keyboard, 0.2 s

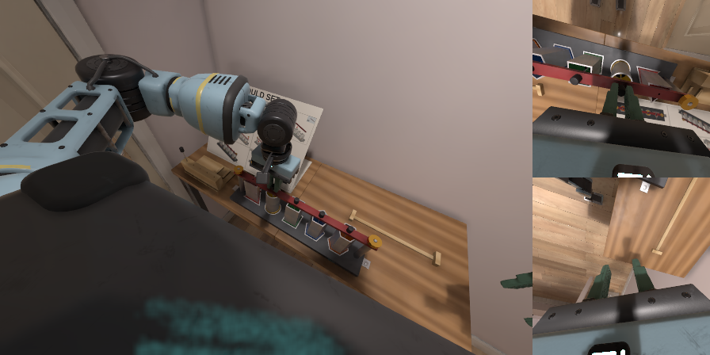R 406 341 28, 0 100 0, 6 0 100, 38. L 21 416 310, -1 100 1, -83 -1 55, 13. Base. Head 28 51. Camera 552, 0 77 63, 100 0 0

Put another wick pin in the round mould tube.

L> f7 x6
